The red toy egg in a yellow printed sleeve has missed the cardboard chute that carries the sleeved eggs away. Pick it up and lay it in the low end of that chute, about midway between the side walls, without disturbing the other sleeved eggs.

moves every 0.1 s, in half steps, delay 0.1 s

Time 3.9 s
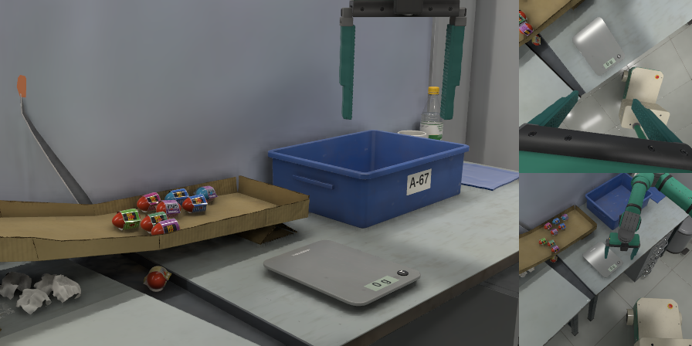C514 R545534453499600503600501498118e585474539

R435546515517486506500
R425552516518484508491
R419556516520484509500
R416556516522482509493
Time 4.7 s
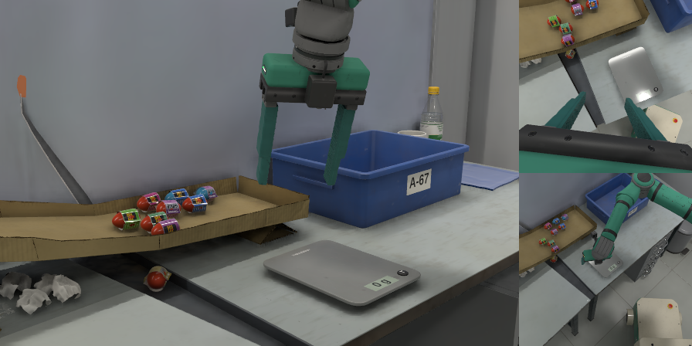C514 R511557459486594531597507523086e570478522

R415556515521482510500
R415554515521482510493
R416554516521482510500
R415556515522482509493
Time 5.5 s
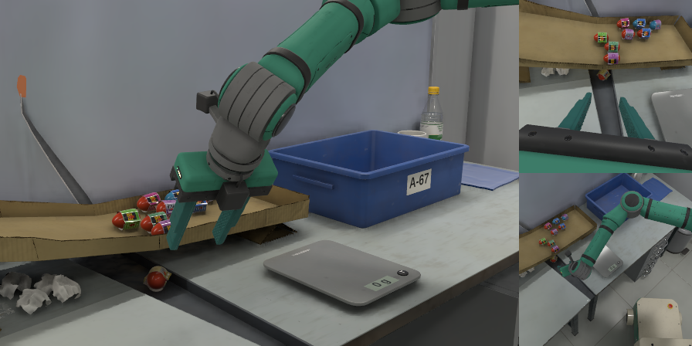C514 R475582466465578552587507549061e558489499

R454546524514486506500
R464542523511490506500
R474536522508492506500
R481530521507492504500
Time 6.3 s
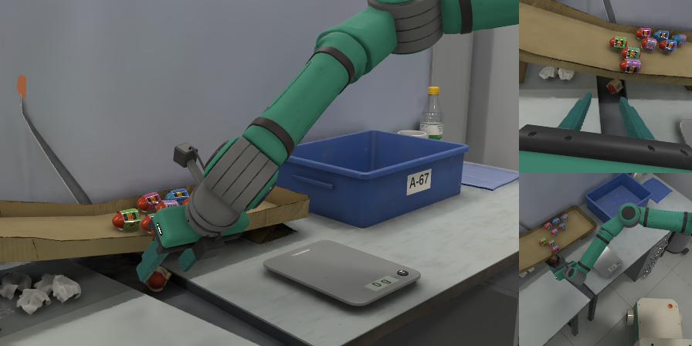C514 R463595473454568557580504559061e557499491

R500500503500500500485
R495506515501504501500
R491514528504506502500
R486518541507508502500
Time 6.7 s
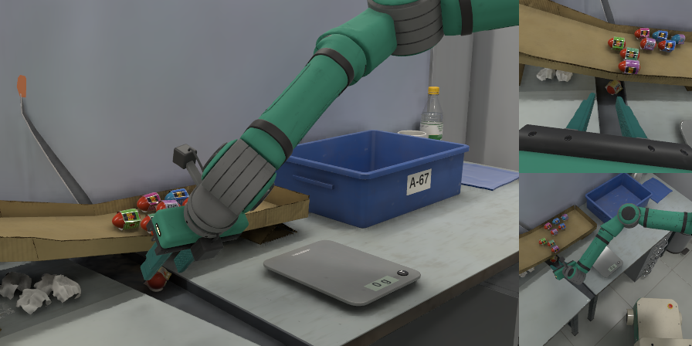C514 R462596476455567559581504558046e557500491

R483520546508508503500
R482524548507508502500
R481524543506506500500
R478522535504504502500
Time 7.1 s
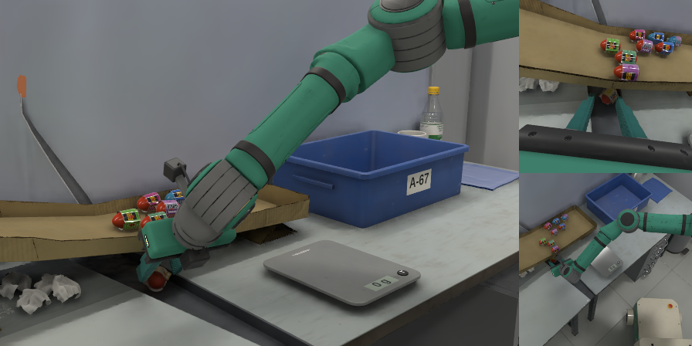C514 R458601486458564565585502553046e557505487

R481522526
R482518522
R484516518
R488514514
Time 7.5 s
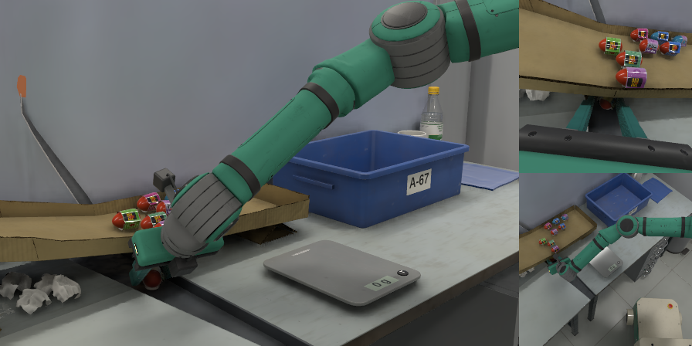C514 R454606491459563566585501552046e557511483

R491508511
R496504507
R499502501
hold
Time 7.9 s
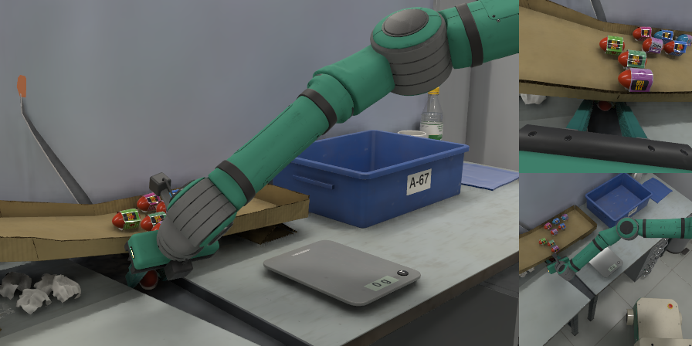C514 R452608493459563566585501552046e557513482

hold
R497500503
R496500504500500500497
R497500503500500500496
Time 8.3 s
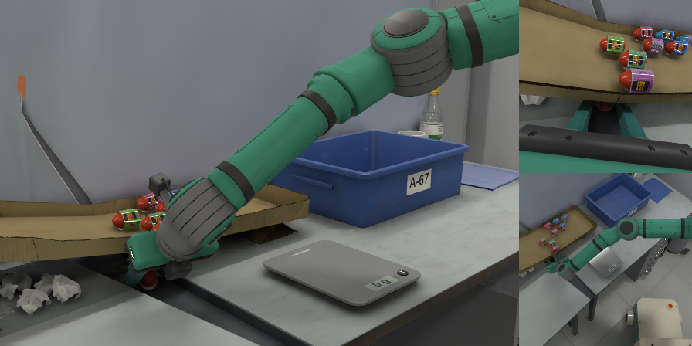C514 R452608494459562566585501552045e557513481

hold
R500498500500500500497
hold
R500500500500500500497
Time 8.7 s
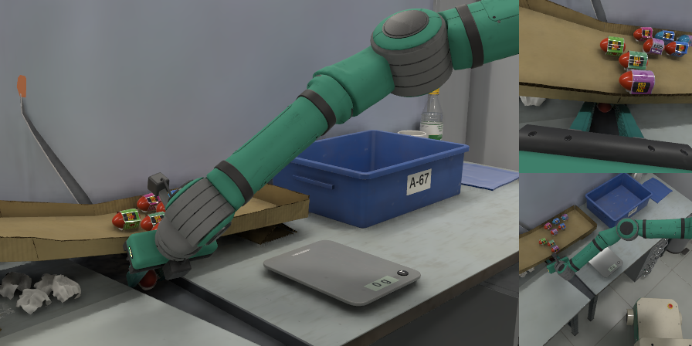C514 R452608494459562566585501552039e557514481

hold
R500500500500500500497
hold
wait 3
R503494497
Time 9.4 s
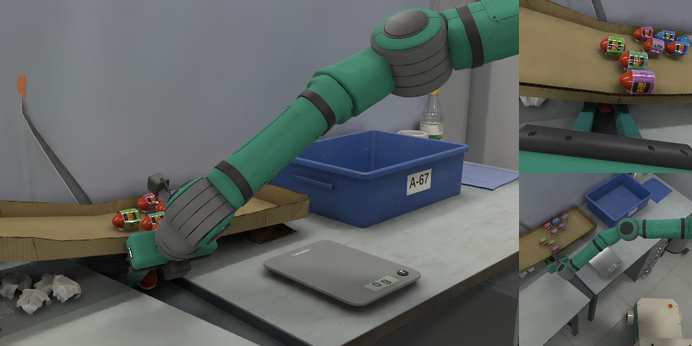C514 R452608494459562566585501552035e557514481

R509490492
R519486482
R528482471
R536474457
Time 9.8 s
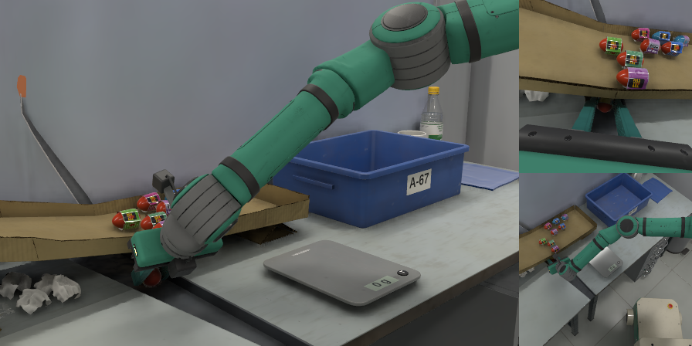C514 R455605491458562566585501552035e557511483

R545466449
R548454455
R546446467
R537442487e503460533
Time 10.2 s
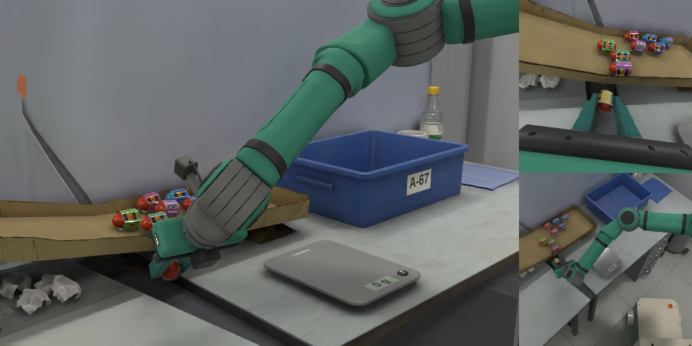C514 R465597481458562566585502553035e556503488

R528444504
R521452510
R515460510
R508478509
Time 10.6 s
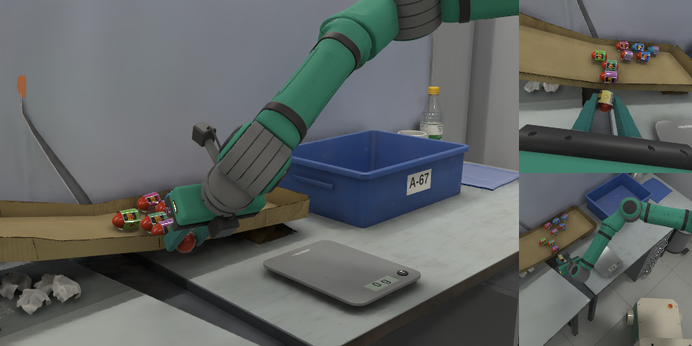C514 R470586481458562566585502553035e557494496

hold
hold
hold
R511490520
